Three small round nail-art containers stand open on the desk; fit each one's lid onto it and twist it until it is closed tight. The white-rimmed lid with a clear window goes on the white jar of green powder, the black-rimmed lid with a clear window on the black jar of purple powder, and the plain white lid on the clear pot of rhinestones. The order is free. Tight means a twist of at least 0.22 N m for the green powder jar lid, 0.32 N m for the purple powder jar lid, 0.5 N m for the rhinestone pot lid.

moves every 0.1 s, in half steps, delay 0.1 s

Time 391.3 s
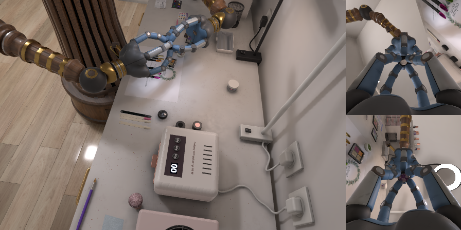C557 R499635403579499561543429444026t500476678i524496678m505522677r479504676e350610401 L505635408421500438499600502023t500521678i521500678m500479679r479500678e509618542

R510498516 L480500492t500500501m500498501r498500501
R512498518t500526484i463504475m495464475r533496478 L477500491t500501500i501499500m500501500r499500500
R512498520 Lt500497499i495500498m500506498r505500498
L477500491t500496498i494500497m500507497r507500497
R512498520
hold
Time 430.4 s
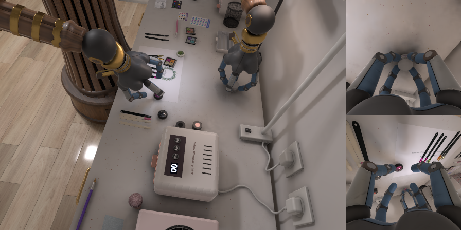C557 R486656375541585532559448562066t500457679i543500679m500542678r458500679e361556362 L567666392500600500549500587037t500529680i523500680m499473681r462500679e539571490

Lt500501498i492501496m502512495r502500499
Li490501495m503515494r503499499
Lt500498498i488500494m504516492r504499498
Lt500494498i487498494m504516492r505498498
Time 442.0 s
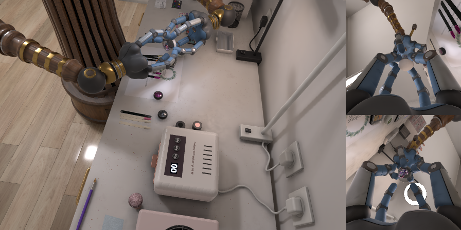C557 R498634401578501562499400503066t500457679i543500679m500542678r458500679e351609400 L504633410422499438476593529035t500530680i521501680m501475681r463499680e501622540

hold
R498498502
R498498502502500500500
hold
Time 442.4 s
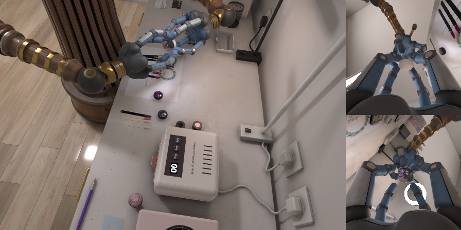C557 R498634401578501562499400503066t500457679i543500679m500542678r458500679e351609400 L504633410422499438476593529035t500530680i521501680m501475681r463499680e501622540

Rt500503500i496500500m500498500r502500500
Rt500508500i491500500m500493500r508500500
Rt500512500i487500499m500489500r512500500
Rt500512500i487500499m500489500r512500500
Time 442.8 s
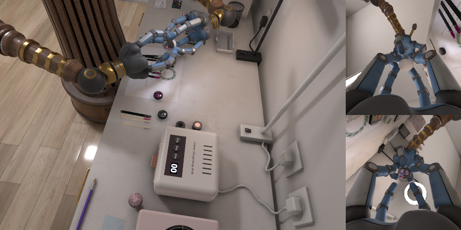C557 R498634401578500562499400502057t500462679i538500679m500539679r462500679e351609400 L504633410422499438476593529035t500530680i521501680m501475681r463499680e501622540

Rt500512500i487500500m500488500r512500500
Rt500512500i501500499m500488500r512500500
Rt500501499i496500498m500497500r501500499 Lt499485493i486504493m499514493r519503492
Rt500508496i485500494m500491496r509500496 Lt499484492i484504492m499516492r521504491
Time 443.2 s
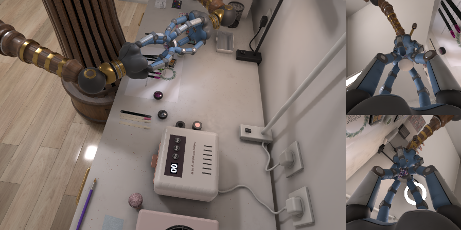C557 R498634401578500562499400502035t500474681i533500680m500528680r476500679e351609400 L504633410422499438476593529035t500529680i521501680m501475681r463499680e501622540

Rt500513493i477500492m500483491r514500492 Lt499483491i483504491m499518491r523504490
Rt500516493i474500490m500480490r518500492 Lt499483491
Ri475500489 Lt499483492
Rt500515493 Lt499483492
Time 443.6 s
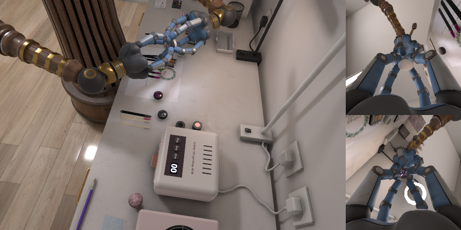C557 R498634401578500562499400502033t500475679i530500681m500527679r478500678e351609400 L504633410422499437476593529034t500529679i521501680m501475680r463499680e501622540

hold
hold
hold
hold
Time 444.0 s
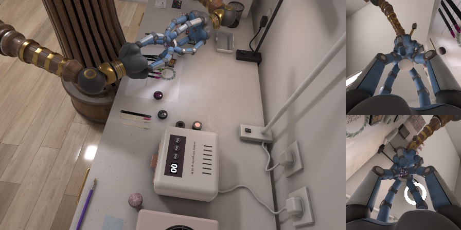C557 R498634401578500562499400502032t500475679i530500681m499527679r478501678e351609400 L504633410422499438476593529034t500529679i521501680m501475680r463499680e501622540

Rt500510495i481500491m501487493r510499494
Rt500497498i496500495m501500497r496499498
Rt500487500i508500498m501512500r484499501
Rt500485500i511500499m501514501r481500502
Rt500488500i511500500m500513501
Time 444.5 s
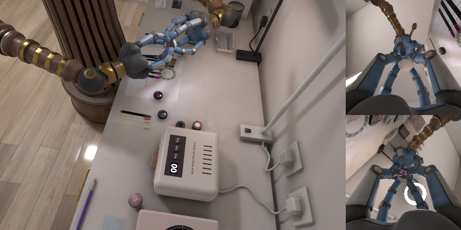C557 R498634402578500562499400502039t500470678i532500679m500529677r474500677e351609400 L504633410422499438476593529034t500529679i521501680m501475680r463499680e501622540

Rt500495500i506500500m500506500r493500501 Lt499486493i488504494m498512494r519504492
Rt500499500i502500500m500502500 Lt499487494i489503495m498511495r518504493
Ri499500500 Lt499487494
Lt499487494
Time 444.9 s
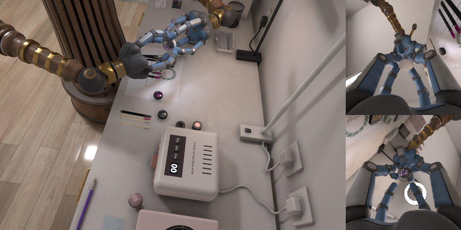C557 R498634401578500562499400502063t500459679i542500679m500541679r459500679e351609400 L504633410422499438476593529035t500529679i521501680m501475680r463499680e501622540

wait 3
R500498502
R502496500
R502496500
R502498502
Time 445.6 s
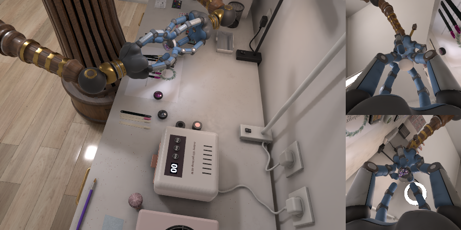C557 R499634401578500562498400502063t500459679i541500679m500541679r459500679e351609400 L504633410422499438476593529035t500529680i521501680m501475680r463499680e501622540

R502498502
hold
hold
Rt500502500i499500500m500498500r503500500
Rt500507500i493500500m500493500r508500500 Lt499487494i488503494r519504492
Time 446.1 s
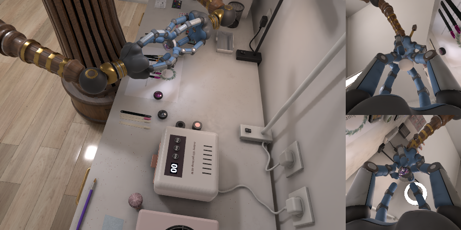C557 R499634401578500562499400502063t500459679i541500679m500541679r459500679e352609400 L504633410422499438476593529035t500529680i521501680m501475680r463499680e501622540

Rt500512500i489500500m500488500r513500500
Rt500512500i488500500m500488500r513500500
Rt500512500i502500500m500487500r514500500 Lt499486493i487504493
Rt500504499i495500498m500496499r503500498 Lt499485493i485504493m499514494r521504492
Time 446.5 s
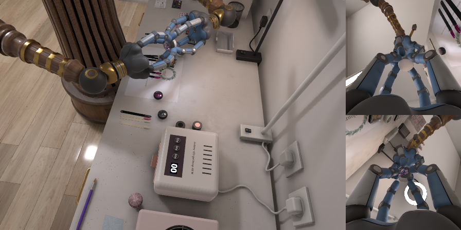C557 R499634401578500562499400502040t500471679i535500681m500530679r472500680e352609400 L504633410422499438476593529035t500529679i521501680m501475680r463499680e501622540

Rt500507496i485500494m500490495r509500495 Lt499484492i484504491m499515493r522504490
Rt500513494i476500492m500483492r515500492 Lt499483492i483504491m498516493r523504490
Rt500515493i474500490m500481491r517500492 Lt499483492
Lt499483491
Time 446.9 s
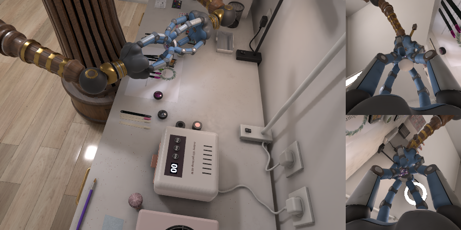C557 R499634401578500562498400502032t500473679i534500680m499525678r481500676e352609400 L504633410422499437476593529034t500529679i521501680m501475680r463499680e501622540

hold
hold
hold
hold
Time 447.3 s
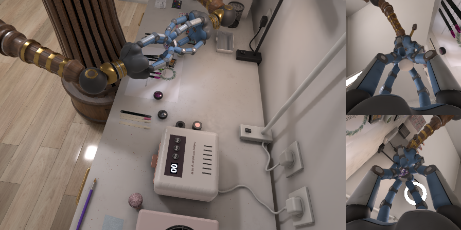C557 R499634401578500562498400502031t500473679i534500680m499524678r481500676e352609400 L504633410422499437476593529034t500529679i521501680m501475681r463499680e501622540

hold
Lt499484492m499517492
Rt500521488i464500481m501473484r523500486 Lt499475486i472504483m499529484r536504481
Rt500531481i451500469m501460472r535500474 Lt499465478i459504470m499542471r549504469
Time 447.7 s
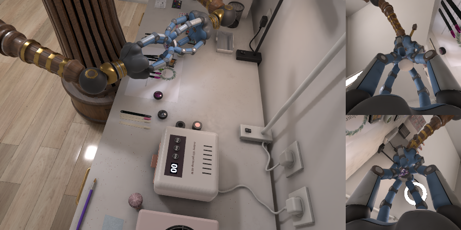C557 R499634401578500562498400502031t500473679i534500680m499524678r481500676e352609400 L504633410422499437476593529034t500529679i520501680m501475681r463499680e501622540

Rt500532479i450500466m502459470r537500472 Lt499464476i458504468m499544469r550504466
Lt499464476
Ri450500466 Lt499465477i459504469r550504467
Lt499465477
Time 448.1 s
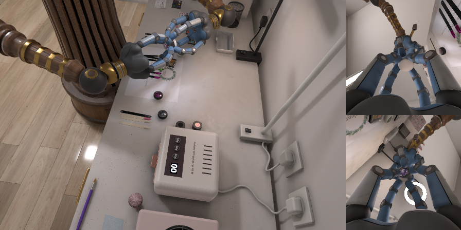C557 R499634401578500562498400502029t500474678i534500680m498523677r483500675e352609400 L504633410422499438476592529032t500528679i519500679m501476680r464499679e501622540

Lt499465478m499542470
Lt499465477
Lt499465477
L498500502499500496500t499465477m498542470
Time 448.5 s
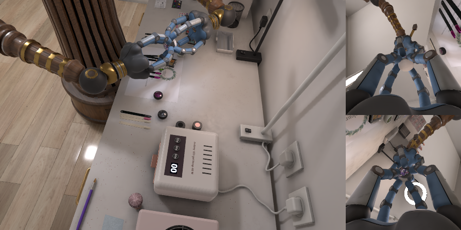C557 R499634401578500562498400502029t500474678i534500680m498523677r483500675e352609400 L504633410422499438476592529032t500528679i519500679m501476680r464498680e501622540

L497500503492500491500t499465477
L497500503483500485500t499465477
L497502503480502482500t499465477i460505470
L497502503482502483500t498465477m500542470
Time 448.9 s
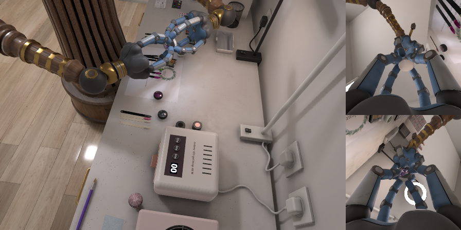C557 R499634401578500562498400503029t500474678i534499680m499523677r483501675e352609400 L504633410422499437482596521033t500528679i519499679m499476680r463500680e500623540

L498500502488500490500t498465477i461507470r550502467e508496500
L498500502495500495500t498465477i461507471
Lt498465477i461508471m502542471r550501467
Lt498465477
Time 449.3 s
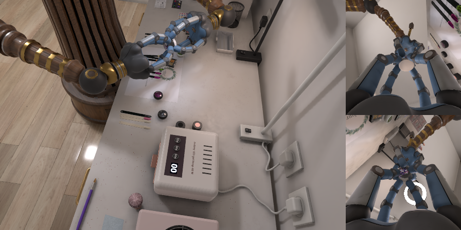C557 R499634401578500562498400503029t500475678i535497681m501523677r484502675e352609400 L504633410422499438487598515033t500528679i518499678m499476680r463501680e501622540

Lt498465477r551500467
Lt498465477i462509472
Lt498465477m502542471
Lt498465477
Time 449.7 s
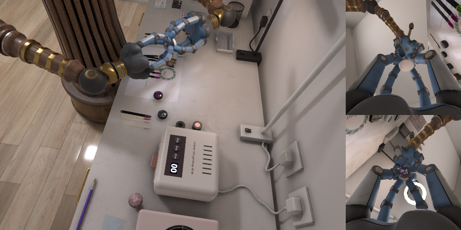C557 R499634401578500562498400503029t500475678i535497681m501523677r485502675e352609400 L504633410422499438487598515033t500528679i518499679m499476680r463500680e501622540

Lt498465477
Lt498465477i462509472
Lt498465477i462510472r550500466
Lt498465477
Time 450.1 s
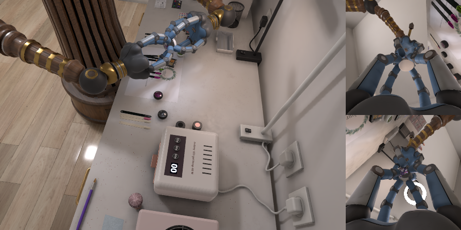C557 R499634401578500562498400503029t500475678i535497681m502523677r485502675e352609400 L504633410421499438487598515033t500528679i518499679m499476680r463500680e501622540

Lt498465477m502541471
Lt498465477
Lt498465477
Lt498465476
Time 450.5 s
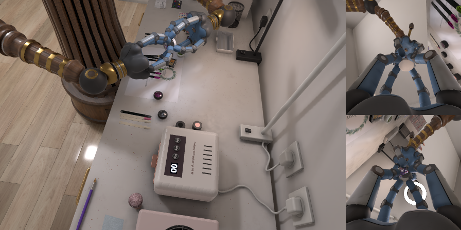C557 R499634401578500562498400503029t500475678i536497681m502523677r485502675e352609400 L504633410421499438487598515033t500528679i518499679m500476680r463499680e501622540

L498498500497498497500t497465477i463510473
L498500500487498488500t497465477i463511473r551500466
L498502502478500482500t497465477m502541472
L498500502483500485500t497465477
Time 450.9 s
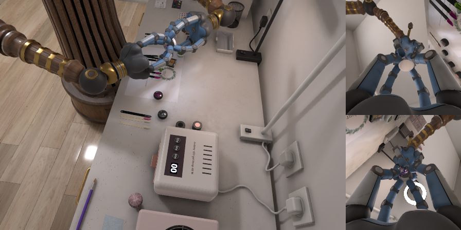C557 R499634401578500562498400503029t500475678i536495681m503523677r485503674e352609400 L503633410422499438492599509032t500528679i519499679m500476680r463499680e500623540

Lt497465477
Lt497465477m502541472
Lt497465477
Lt497465477r551500466
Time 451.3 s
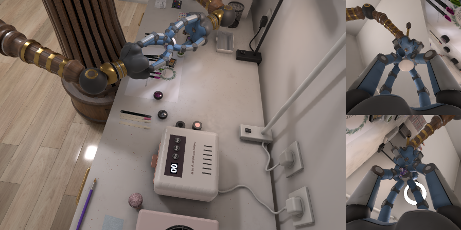C557 R499634401578500562498400503029t500475678i536493681m505523677r486504674e352609400 L503633410421499438496600505032t500528679i519500679m500476680r463499680e500623540

Lt497465477i463512473
Lt497465477
Lt497465477
Lt497465477i463512474
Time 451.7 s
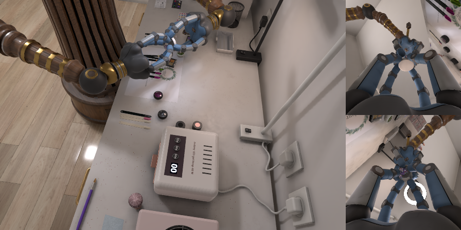C557 R499634401578500562498400503029t500475678i536493681m506523677r487505674e352609400 L503633410422499438496600505032t500528679i519500679m501476680r463499680e500623540

Lt497465477
Lt497465477
Lt497465477m501540472r551500465
Rt500521488i462505480m496472483r522496485 Lt497467480i467512478m501536477r547501470
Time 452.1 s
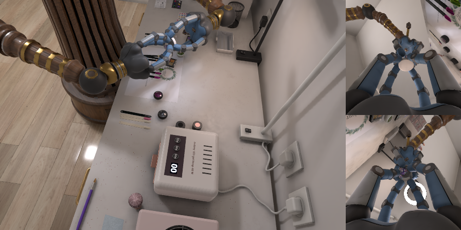C557 R499634401578500562498400503029t500475678i536492681m506523677r487505674e352609400 L503633410422500438496600505032t500528679i519500679m501476680r464498680e500623540

Rt500505498i490502497m499493497r505499497 Lt497471483i473512482m501530482r541501475
Rt500499500i500501500m499500500r499500500 Lt497474486i476511485m500527485r537502479
Rt500498500i501501500m499501500r498499500 Lt498477487i477509486m498524487r534503481
Rt500498500i502502500r498498500 Lt498478488i478507487m496521489r531505484
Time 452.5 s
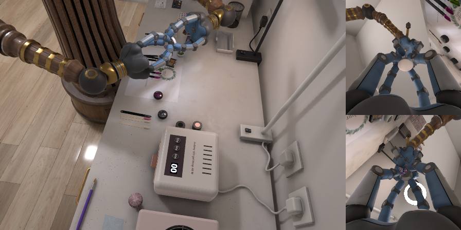C557 R499634401578500562498400503033t500473679i537490681m508526678r485507674e352609400 L504633410422500438496600505033t500529679i521502680m505476680r466496678e500623540

Rt500498500i502503500m498501499r498498500 Lt498479489i478505488m494520490r529506486
Rt500493500i505505499m496506500r489497502 Lt498480490i479505489m494519491r528507487
Rt500486500i510506498m495515500r476495503 Lt498480490i480505489m494518491r527507487
R498498502t500489500i510510497m494515500r477496503 L498500500t498481490i480505489r527507487
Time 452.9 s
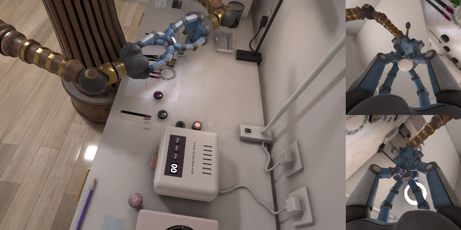C557 R499634401578500562498400502042t500468679i539491680m505530678r478504675e352609400 L504633410422500438496600504034t500529679i522502680m504476680r465496679e500623540

Rt500494500i508508498m497509501r486497503 Lt498481490m494518491r526507487
Ri504508499 Lt498481490
Ri497502501r499499501 Lt499484493i484503492m494513494r522508490
Ri493500501m499499500 Lt499486494i486502493m494511495r519508492
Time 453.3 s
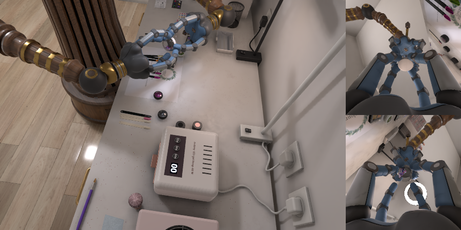C557 R499634401578500562498400502063t500459679i548500678m501542679r460500679e352609400 L503634410422500438496600504034t500529679i522502680m503476680r465497679e500623540

Lt499486494
Lt499485493
Lt499485493m497511495
Rr499500500
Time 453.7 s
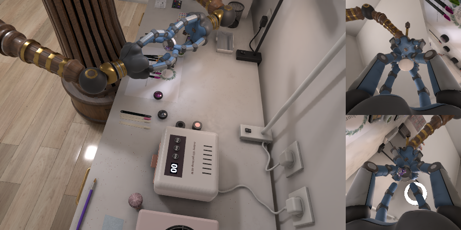C557 R499634401578500562499400502062t500459679i542500679m500541679r460500679e352609400 L504634410422500438496600504035t500530680i521501680m501476681r463500680e500623540

Ri499500500
hold
Ri498500500
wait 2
R498498502493500495500
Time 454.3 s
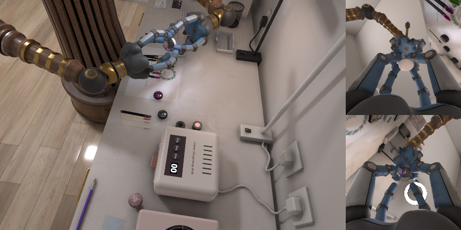C557 R499634401578500562499400502062t500459679i541500679m500541679r459500679e352609400 L504633410422500438496600504035t500530680i521501680m501476681r463500680e500623540

R498496502488498490500
R500496502483498485500e511496496
R500496500476496483500
R498496500476496483500
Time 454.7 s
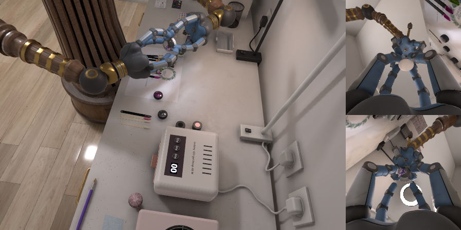C557 R499633401577500563490401513062t500459679i540500679m500541679r459500679e352609400 L504633410422500438496600504035t500530680i521501680m501476681r463500680e500623540

R498496500478496482500
R498496502485498489500i501500500
hold
hold
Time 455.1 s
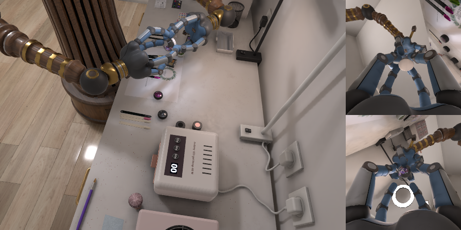C557 R499633401576501565480405526062t500459679i540500679m500541679r459500679e354609400 L504634410422500438496600504035t500530680i521501680m501476681r463500680e500623540

hold
Rt500505500i494500500m500495500r505500500
Rt500511500i488500500m500489500r511500500
Rt500511500i488500500m500488500r512500500
Rt500512500i499500499m500488500r512500500 Lt499484493i487504493m498512494r522504491
R500498500t500509500m500488500r513500500 Lt499483492i485505492m498515493r524504490
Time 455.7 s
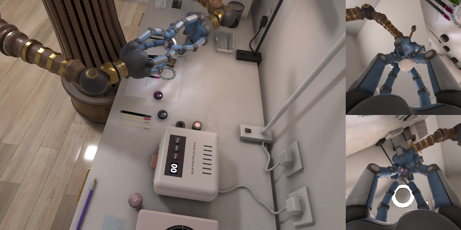C557 R499633401576502565480405525044t500468679i536500681m500532679r467500679e354609400 L504633410422500438496600504035t500530680i520501680m500476681r463500680e500622540

Rt500502498i490499496m500497498r503500498 Lt499481491i483505491m498517492r526504489
Rt500505495i480499493m500493494r507500494 Lt499481490i482504490m498517491r527504488
Rt500510493i474500490m501487491r511500491 Lt499481490
Rt500512493i475500489m501487492r513500492 Lt499481490
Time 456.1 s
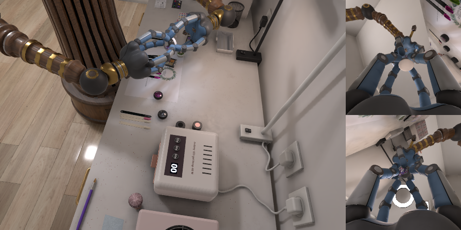C557 R499633401576502565480405525034t500471678i534500679m499525677r477500677e354609400 L504633410422499438496600504034t500529680i520501679m500476680r463500680e500623540

Rt500512494m503488494r509500495 Lt499481490
Rm501486493r510500495 Lt499481491i483505491
Lt499482491m499518491
Lt499482491
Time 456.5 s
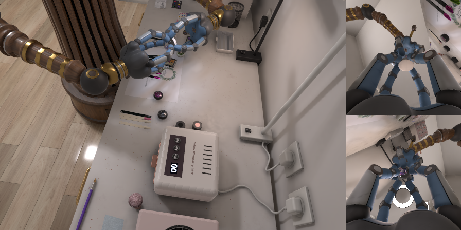C557 R499633401576502565480405526031t500473677i533501679m498524676r480500674e354609400 L504633410422499438496600504034t500529679i520501679m500475680r463499680e500623540

Lt499482491
Lt499481491
Lt498481491
Rm502487493r509500495 Lt498481491
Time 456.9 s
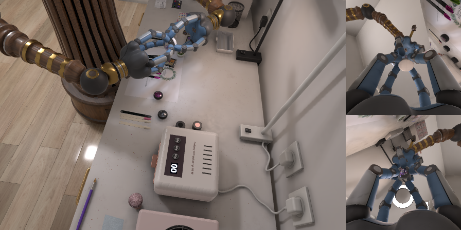C557 R499633401576502565480405526031t500472677i533501679m498523676r480500674e354609400 L504633410422499438496600504034t500529679i520501679m500475680r463499680e500623540

Rt500507496i482499492m502492495r504500497 Lt498481490
Rt500496500i496499497m502506500r491500502 Lt498481490
Rt500487501i508499499m502517502r479500504 Lt498481490i484506491
Rt500485501i510500500m502519503r478500504 Lt498481490
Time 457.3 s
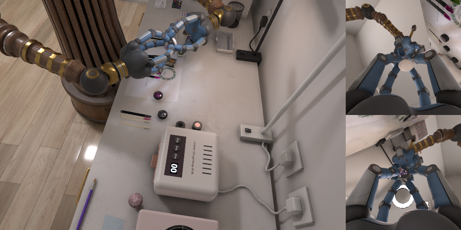C557 R499633401576502565480405526036t500470677i533500678m499526675r476500675e354609400 L504633410422499437496600504034t500529679i520501679m500475680r463499680e500623540

Rt500489502i510500501r484500503 Lt498481490r527504487
Rt500496501 Lt499485493i487504494m498513494r522504490
Ri502500501m500502501r498500501 Lt499486493i488504494m498512495r521504491
Ri499500500 Lt499486493
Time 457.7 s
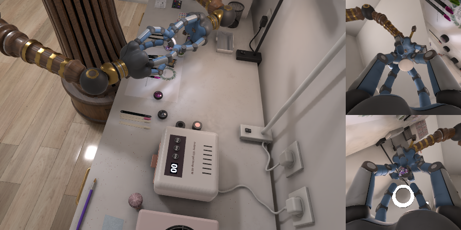C557 R499633401576501565480405525066t500457679i544500679m500543678r457500679e354609400 L503634410422500438496600504034t500529679i521501680m501475680r463499680e500623540

Lt499486494
R496500501500502498500
R494500499497502497500
R491498498497504497500 Lt499485493r522505491
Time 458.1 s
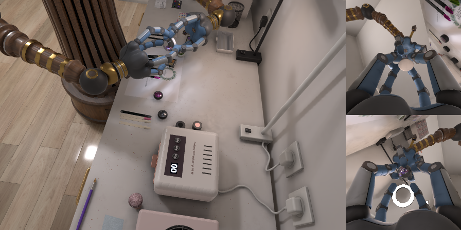C557 R499633401577501564479406526066t500457679i543500679m500543679r457500679e354610401 L504634410422500438496600504035t500530680i521501680m501475681r463499680e500623540

R493498495497506497500 L498498502505500503500
R494500499497504497500 L498496502510500508500
L498496500522500518500
R498498500 L500496500532500526500
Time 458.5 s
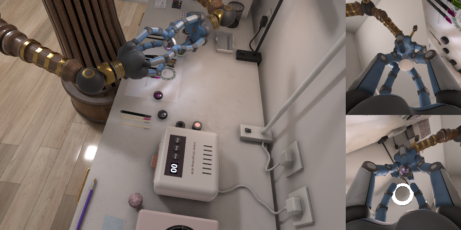C557 R498633400578500562478407529066t500457679i543500679m500543679r457500679e352611403 L503633410422500438492599510035t500530680i521501680m501475681r463499680e500623540

R498498500 L500496500544500535500t499484492i486503492m498514493r523505489e519492502
L502496500554500544500t499482491i483504491m498516492r525505488
L503494497562500548500t499481491i481504490m498518491r527505488
L502494498564500552500t499481491e523488501
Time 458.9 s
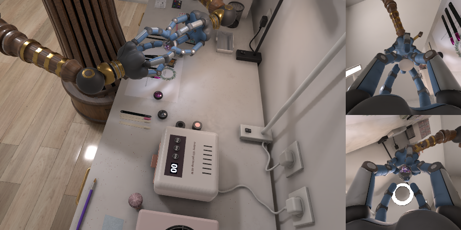C557 R498633400578501562478407529066t500457679i543500679m500543679r457500679e351611403 L504633409422500438465582544034t500529680i521501680m501476680r463499680e502622541

L502496498567500553500t499481490i482504490
L502498498567500555500t499481490
L501498496567500555500t499481490e526488498
L502498498567500553500t499481490
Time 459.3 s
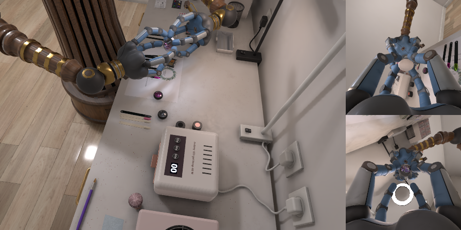C557 R498633400578500562478407529066t500457679i543500679m500543679r457500679e351611403 L505632408422499438440530574034t500529679i520501680m501476680r463499680e506620541

L504500499564500550500t499481490
L502500498562500548500t499481490e526484498
L502500498552500542500t499481491
L502500500542500534500t499481491
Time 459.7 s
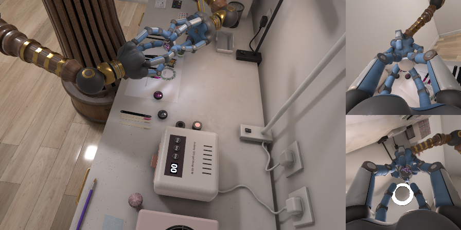C557 R498633400578501562478407529066t500457679i543500679m500543679r457500679e351611403 L505632407422500438441470575034t500529679i520501680m501476680r463499680e511617542

R500498502 L498502500530500524500t499481491i483504491
R503498503 L498500500517500515500t499481491
R504498507 L498498502510500506500t499481491
R504498507 Lt499482491i485504492m498515493r525505489
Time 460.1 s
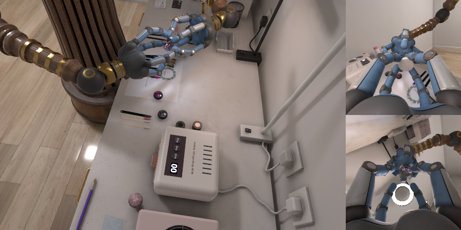C557 R498633400578501562478407529066t500457679i543500679m500543679r457500679e352611403 L506633407422500438448446566034t500529680i520501680m501476680r463499680e512616542

R504498507 L498498502500500500500t499485493i488503494m498511495r521505491
R503498503 Lt499485493
L498498500t499485493
R498500502 Lt499485493
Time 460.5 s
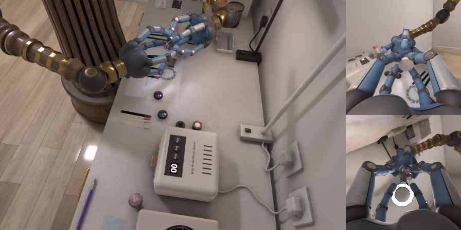C557 R500633401578500562478407529066t500457679i543500679m500543679r457500679e352612403 L506633407422500438448446566035t500529680i521501680m501475680r463499680e513616542

Re503496493
R498498502
hold
Rt500502500i498500500m500498500r502500500
